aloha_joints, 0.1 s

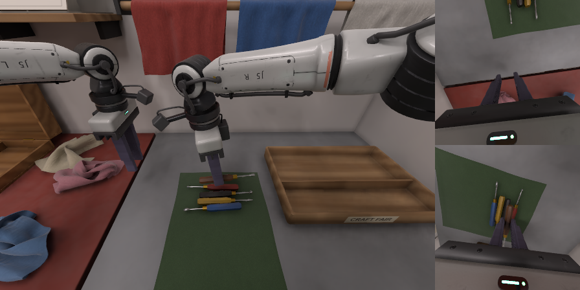R joints 114 1 -110 75 -65 88 -30, 470 -1 70, 1 -16 -99, 99 14 -2, 18. L joints 121 36 -121 85 -65 81 -50, 519 234 81, 0 0 -100, -100 0 0, 36. Torso joints 208. Base. Camera 157 0 411, 80 0 -60, 0 -100 0
[2.108, 0.636, -2.115, 1.486, -1.129, 1.420, -0.867, 0.28, 1.989, 0.014, -1.914, 1.305, -1.139, 1.528, -0.531, 0.14, 0.208, 0.000, 0.000, 0.000]

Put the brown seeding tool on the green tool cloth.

[2.107, 0.635, -2.115, 1.485, -1.129, 1.419, -0.867, 0.28, 1.985, 0.006, -1.929, 1.345, -1.128, 1.498, -0.373, 0.11, 0.208, 0.000, 0.000, 0.000]
